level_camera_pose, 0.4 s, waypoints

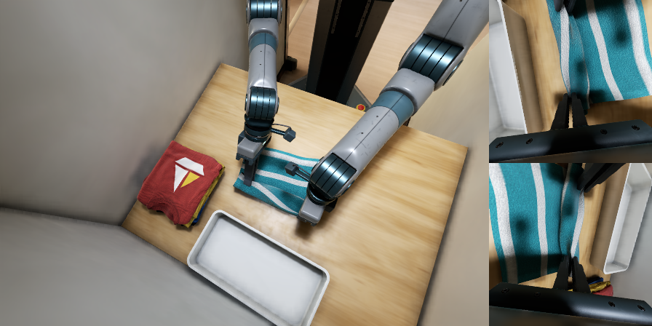R -80 755 207, -21 85 -49, -39 -53 -76, 9. L 77 778 102, -15 97 -18, 44 23 87, 8. Camera 812, -12 94 33, 99 12 0
R480689302479585451461447424009 L519694276485597482544523587008

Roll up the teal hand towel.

R480689301478583449463444426006 L520695275485597481544524586008
